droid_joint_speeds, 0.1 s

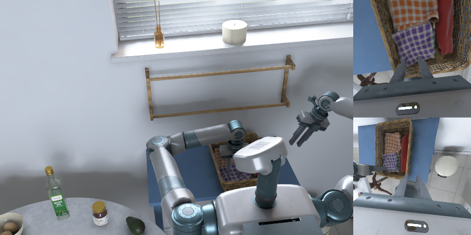R joints 121 65 -111 112 114 -71 45, 557 -306 220, 14 37 -92, -1 -93 -37, 29. L joints 86 14 -85 101 86 -95 87, 550 -26 74, 1 0 -100, 0 -100 0, 39. Torso joints 604. Base. Camera -752 311 1364, 81 -5 -58, -10 -99 -5

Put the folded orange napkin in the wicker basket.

[0.00, 0.00, 0.00, 0.00, 0.00, 0.00, 0.00, 0.77, 0.17, 0.03, 0.13, -0.12, 0.15, -0.12, -0.14, 0.65, 0.000, 0.000, 0.000, 0.00]
